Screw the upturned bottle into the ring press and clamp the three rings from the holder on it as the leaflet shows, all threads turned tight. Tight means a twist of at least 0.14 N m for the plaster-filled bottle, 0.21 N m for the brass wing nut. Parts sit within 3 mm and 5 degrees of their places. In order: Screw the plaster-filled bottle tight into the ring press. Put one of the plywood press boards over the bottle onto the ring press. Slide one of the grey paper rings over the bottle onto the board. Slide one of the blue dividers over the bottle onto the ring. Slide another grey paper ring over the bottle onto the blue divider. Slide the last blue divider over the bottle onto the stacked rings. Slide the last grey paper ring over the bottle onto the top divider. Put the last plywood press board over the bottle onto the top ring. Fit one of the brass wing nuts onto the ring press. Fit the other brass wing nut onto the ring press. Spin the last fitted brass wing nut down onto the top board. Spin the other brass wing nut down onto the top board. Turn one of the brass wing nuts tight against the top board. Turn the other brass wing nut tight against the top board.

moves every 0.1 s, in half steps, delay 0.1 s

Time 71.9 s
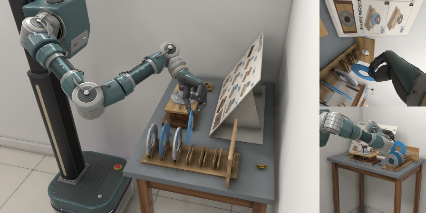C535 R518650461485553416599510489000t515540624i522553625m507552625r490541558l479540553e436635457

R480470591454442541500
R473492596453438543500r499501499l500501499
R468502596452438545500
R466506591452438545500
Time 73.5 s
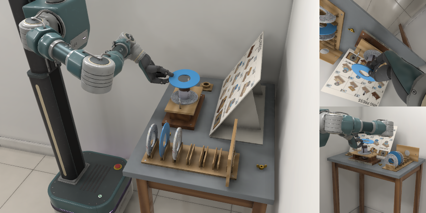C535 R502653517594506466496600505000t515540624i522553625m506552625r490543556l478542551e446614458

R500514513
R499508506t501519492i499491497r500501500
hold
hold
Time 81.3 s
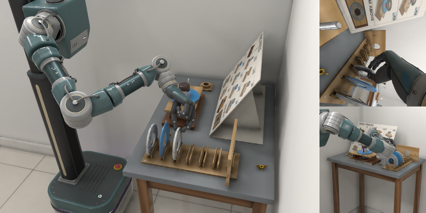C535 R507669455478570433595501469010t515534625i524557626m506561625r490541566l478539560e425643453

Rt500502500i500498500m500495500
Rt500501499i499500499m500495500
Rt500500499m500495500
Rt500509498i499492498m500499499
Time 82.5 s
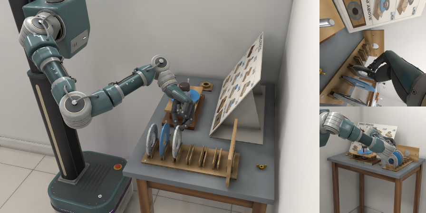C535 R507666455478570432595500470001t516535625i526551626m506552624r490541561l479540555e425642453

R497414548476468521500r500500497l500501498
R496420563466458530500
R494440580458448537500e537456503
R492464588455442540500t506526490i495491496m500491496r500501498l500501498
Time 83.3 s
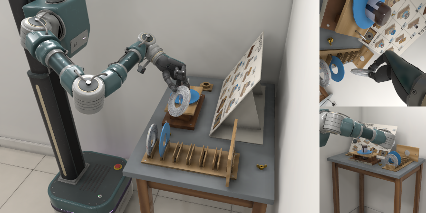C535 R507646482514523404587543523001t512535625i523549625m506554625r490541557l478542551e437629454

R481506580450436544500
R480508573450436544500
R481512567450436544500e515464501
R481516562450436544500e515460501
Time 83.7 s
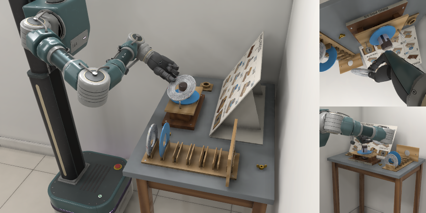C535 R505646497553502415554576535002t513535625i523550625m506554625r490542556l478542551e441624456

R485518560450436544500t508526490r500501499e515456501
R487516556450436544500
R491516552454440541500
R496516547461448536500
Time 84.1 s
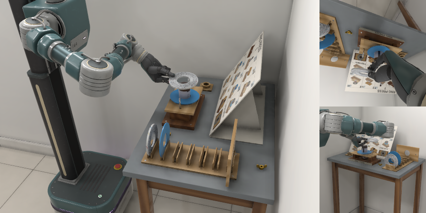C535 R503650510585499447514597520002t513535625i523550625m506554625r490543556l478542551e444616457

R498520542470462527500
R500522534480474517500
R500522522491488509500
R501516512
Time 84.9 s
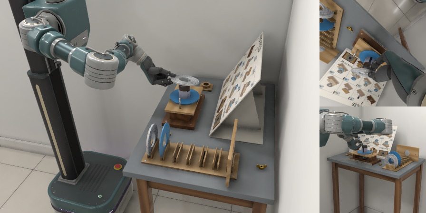C535 R504656519595507469494600502001t514535625i525549625m507554625r490543556l478542551e448612460

R499500502506500497500
R498502504512500495500i494488495m498492496
R496504503518500491500
R495504504519500490500
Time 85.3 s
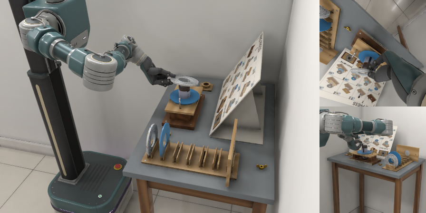C535 R504656519595506470496600507001t515535625i527548625m506555625r490543556l478542551e447613459

R495504504519502490500
R495506504515502492500t509527489i493487494
R498510504510500494500
R499514502
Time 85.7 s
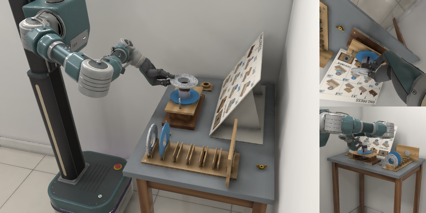C535 R503657520595504469502598519002t514535625i521551626m505553624r490543556l478542551e444616456

R499518502i502488495m501497499
R498520504
R498524504
R499524502t504525490i498482493m499495498
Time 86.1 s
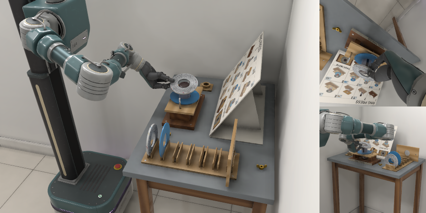C535 R503661520595503470503598520002t518537625i523554627m507553625r490543556l478542551e443619456

R502518501
R504510500t501524491i494481492m499493497
R502514501
R500516500
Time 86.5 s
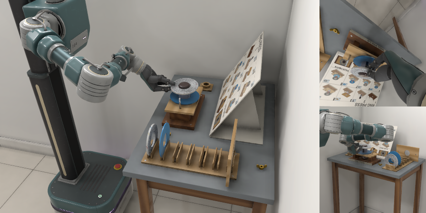C535 R504665520595503470503598520002t517536625i525551626m506554625r490543556l478542551e442621456

R499512502
R499504502
hold
hold
Rt504519493i498487495m500494497
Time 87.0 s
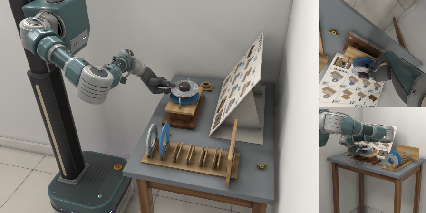C535 R504667519595503470503598520002t516536625i523552626m506555625r490543556l478542551e442622456

Rt501507498i499496498m500498499
Rt500499500i499501500m500501500
Ri499501500
Rt500498500i499501500m500502500
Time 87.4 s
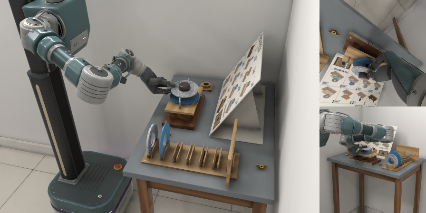C535 R504667519595503470503598520004t516535625i523553626m506555626r490543556l478542551e442622456

Rt500498500i499502500m500503500
Rt500495500i500509501m500506500r500499501l500499501
Rt500491499i500513500m500511500r500499502l500500503
Ri501515500m500515500r500500505l500499503
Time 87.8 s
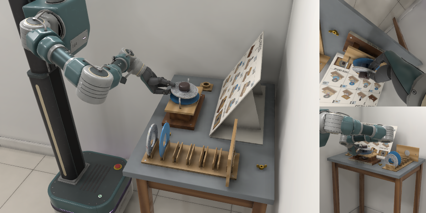C535 R504667519595503470503598520009t516532625i522556627m506557625r490543556l478541551e442622456

Rt500495499i501508499m500516500r500499504l501498506
Rt499499500i501503499m500516501r500499507
Ri501501499m500515502l500500503
Rm500515503r500499504l500500502
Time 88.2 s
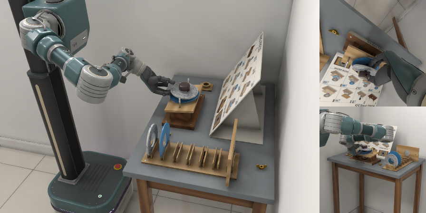C535 R504666520595503470503598520026t515525624i523568626m506564622r490541561l478539557e442622456

R495508502m501516503r500500502
R491512504m501516504
R487514504m501516504r500500501l501500501
R487512504
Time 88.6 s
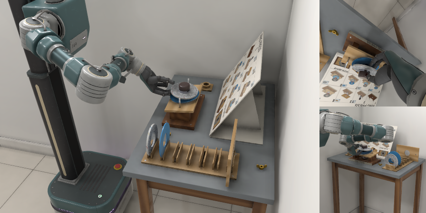C535 R503666520595503470503598521027t515525625i524568625m506567623r490541566l478539559e442622456

R490508502m502512503
R489508503i500499500
R487508504m502509503
R487508504m501507502
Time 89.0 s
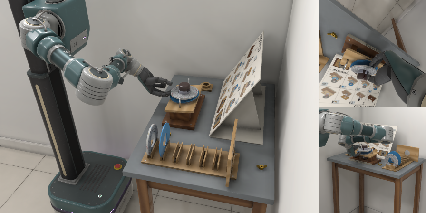C535 R501668521595503470503598521030t515526625i524569625m506574625r490540566l479539559e442624457

R484502505500502500500
R482492504503504499500m500507502
R479474501510516494500m500503501
R476460494521528486500m499491499
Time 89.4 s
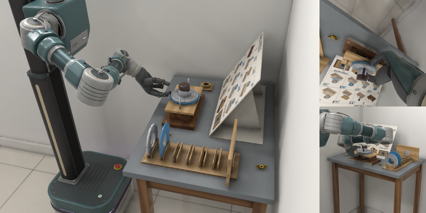C535 R498667521595503469504598521033t515526625i524568625m507579627r490540566l479539559e442625457

R476450485534544477500m499489498
R480446474543556470500e495526506
R487448464549564467500m500495499
R493454458550566465500
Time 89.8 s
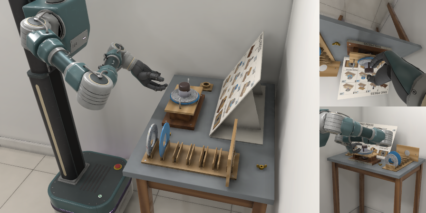C535 R493658517583500444525590537028t515526625i524568625m506570626r490540566l479539559e441629458

R500462448550568465500
R504472441548566464500
R506480445543556470500
R506488454535546476500e487508491
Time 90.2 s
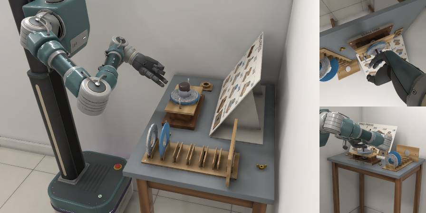C535 R492651505550508414563564543027t515526625i524568625m506568626r490540566l479539559e438635459

R505490460529538479500e510446480
R507488452533544476500e522390466
R508482437540554471500e510386463
R511484427548564469500e488424462
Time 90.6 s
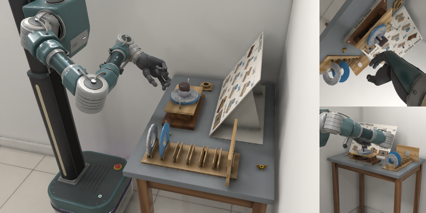C535 R492649495525523406584543533027t515526625i524568625m506568626r490540566l479539559e439627455

R510490424552566466500e470472466
R516500425549562467500e463504472
R522518428543556470500
R527532435536548474500
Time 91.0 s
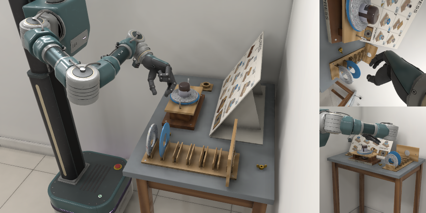C535 R493648480493552415599515501027t515526625i524568625m506568626r490540566l479539559e434618448

R529542445532540478500
R525540457524530483500
R517528471514520489500
R510516485508512493500
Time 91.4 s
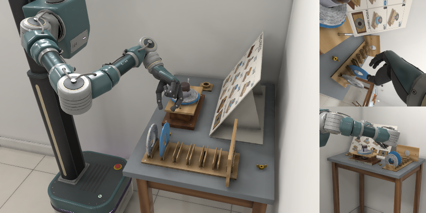C535 R498657468480571433597503474027t515526625i524568625m506568626r490540566l479539559e429624446

hold
hold
hold
hold
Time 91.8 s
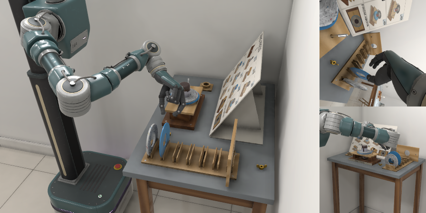C535 R499659466479574437595501469027t515526625i524568625m506568626r490540566l479539559e428625446

R497506496t500506500i500495500m500494500
R495514488
R491526478t500506500i500495500m500494500
R490532472t500506499i500495500m500494499
R491530475498498499500t500506500i500495500m500494500
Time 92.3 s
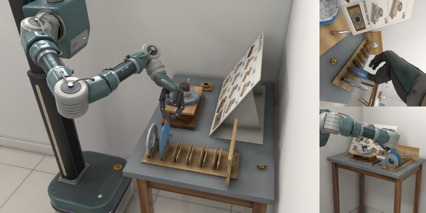C535 R499662464479574437595501469016t515531625i524563625m506562626r490540566l479539559e426626445

R490522484t500505500i500495500m500494500
R495510493t500504500i500495500m500495500
Rt500505500i500495500m500494500
Rt500506500i500495500
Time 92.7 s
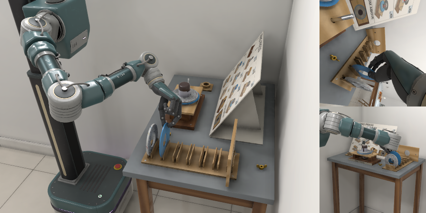C535 R497666459480574436595500470004t515537625i524557626m506555626r490540566l479539559e422627443

Rt500501500i500496500m500499500
Rt501509496i499497498m499496497r500500499l500500499
Rt502517493i498494497m499492495r500500497l500500497
Rt503523490i497492496m499489494
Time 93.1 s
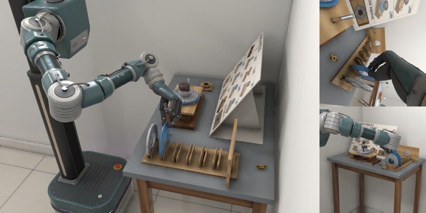C535 R497666459480574436595500470000t515538625i524553626m506553626r490540566l479539559e422627443

Rt503521491r500500497
Ri498491496r500500497l501501498
R499496502l501501498
R499484502t502520492r500500497l501501498
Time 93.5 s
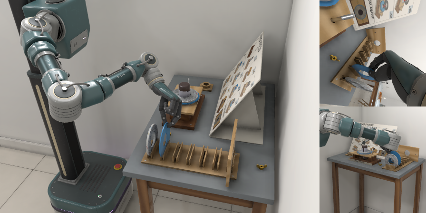C535 R497667459480574436595500470000t515540624i523553625m507553625r490540562l479540556e422627443

R499468506r500500497l500500498e505482496
R499442515493492505500
R499424529485482512500i498492497m498489494r500501497l500500498
R498418551473466522500
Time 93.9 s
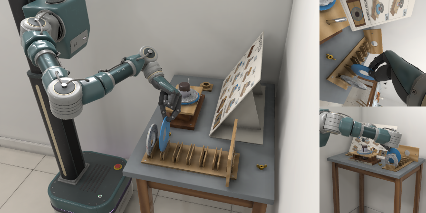C535 R497659461480572433596502473000t515540624i523553625m507553625r490540559l479540553e423624443

R497428571464454531500
R497450584455444535500i498491496r500501499l500501499
R499472589450438539500e552462529
R498494591449436541500e550466530
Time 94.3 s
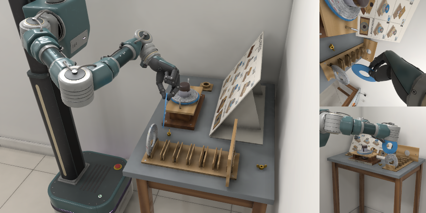C535 R498645474493549413598519503000t515540624i523554625m505552625r490541557l478541552e432617446

R497504589448436543500r499501499l500501499
R493510582449436541500
R494508576449436541500
R493508571451434542500
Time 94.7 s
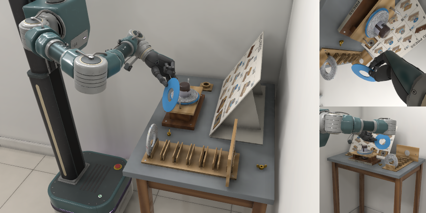C535 R499645490525518405579553531000t515540624i523554625m505552625r490542556l478542551e442611453

R493510566448436543500
R492516559449436541500e521458520
R494520555449436541500
R497518550451436542500
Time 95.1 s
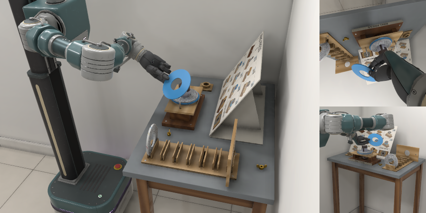C535 R499647503563500422543583535000t515540624i523554625m505552625r490542556l478542551e447604458

R502516548451436542500
R505516543453440539500t501519492
R506518541457446534500
R507520535468460526500
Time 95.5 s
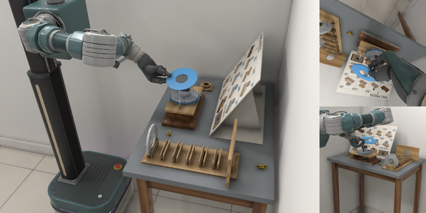C535 R501651514589501455506599514000t514540624i523554625m505552625r490542556l478542551e450595461

R507522531480474517500
R505520521491488509500
R500516513
R499508506
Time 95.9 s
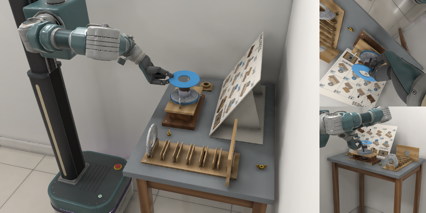C535 R503655519595507470493600502000t514540624i523554625m504552625r490542556l478542551e452593465

hold
R499500502
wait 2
R497504501494500508500
R497508501488500514500
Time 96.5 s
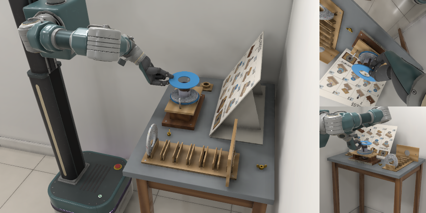C535 R502656520595507470493600502000t514540624i523554625m504552625r490542556l478542551e452594465

R498516504489500512500
R498524504
R499528502
R500524500
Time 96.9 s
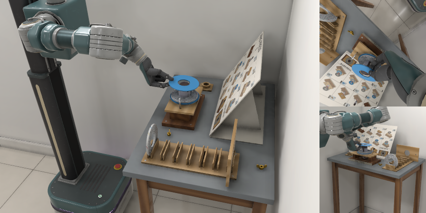C535 R502659520594512469486599496000t514540624i523554625m504552625r490542556l478542551e454594468

R502516501
R504510502t500519492m501489494
R501512503
R499516502
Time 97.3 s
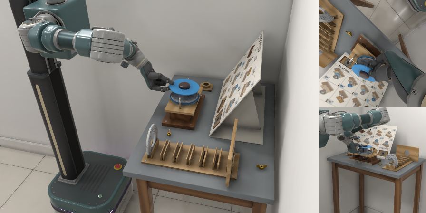C535 R503663519594512469486599496000t514540624i523554625m505552625r490542556l478542551e455596468

R497520501
R499518502
hold
R498504504
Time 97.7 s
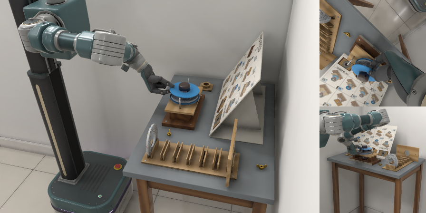C535 R503667519594512469486599496000t514540624i523553625m508552625r490542556l478542551e455599468

R499502502
hold
hold
Rt500510497i500496499m499495498
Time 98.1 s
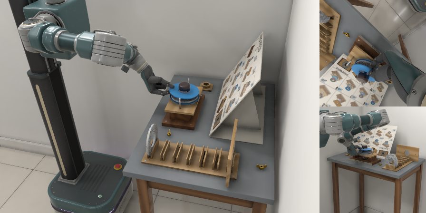C535 R503667519594512469486599496000t514540624i523553625m508552625r490542556l478542551e455599469

Rt501500500i500499500m500499500
Rt500499500i500501500m500501500
Rt499499500i499502500m500502500
Rt499499500i500503500m500503500
